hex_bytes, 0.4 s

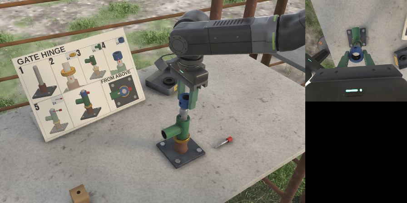R 99 525 665, 1 100 -1, -51 1 86, 43. Camera 742, 0 62 78, 100 0 0

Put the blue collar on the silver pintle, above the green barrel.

8128378098018067D6B34
